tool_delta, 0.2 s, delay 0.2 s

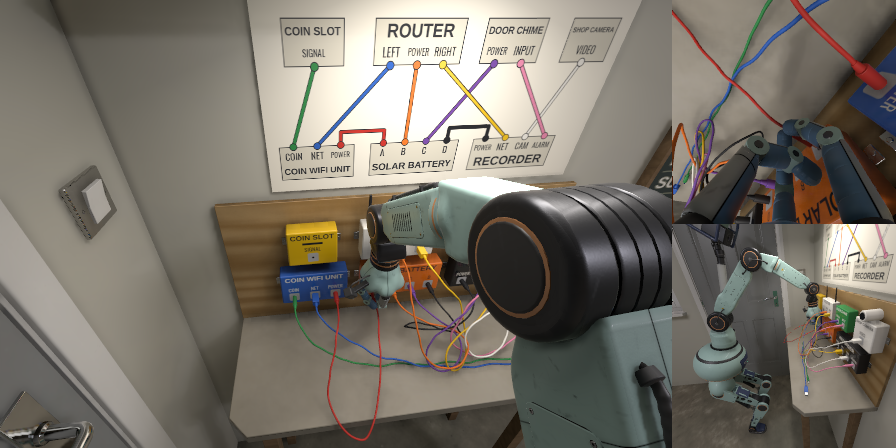R 97 561 484, -1 100 9, -13 -9 99, 12, tips 0 28 100, 6 4 145, -6 4 145. Base. Head -8 34. Camera 1428, 0 56 83, 100 0 0

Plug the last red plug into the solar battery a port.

R499503502500500500509t500500501i480498488m519498488 B500500500
